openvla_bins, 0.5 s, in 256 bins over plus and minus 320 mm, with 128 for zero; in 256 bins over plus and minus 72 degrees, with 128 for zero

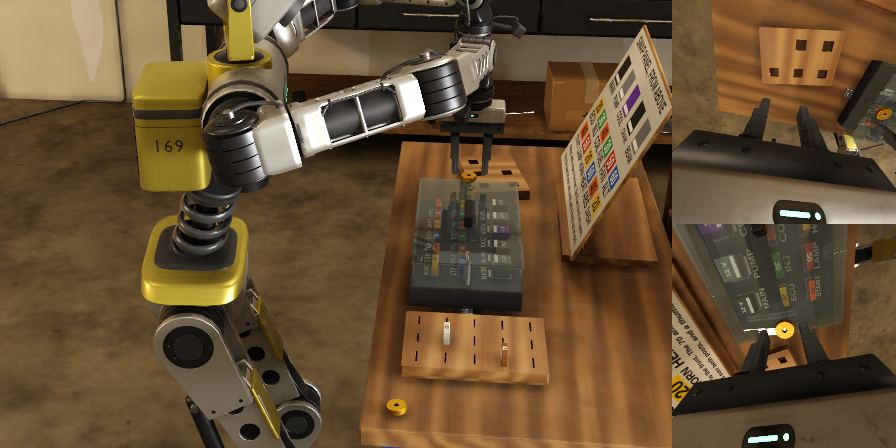R 240 -103 1945, 1 89 46, -99 -4 10, 42. L 260 -245 2107, 1 89 46, -11 46 -88, 39. Base. Camera 913, 0 -89 -46

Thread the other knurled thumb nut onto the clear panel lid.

119 135 94 127 109 119 106 128 128 128 128 128 128 90 128 128 128
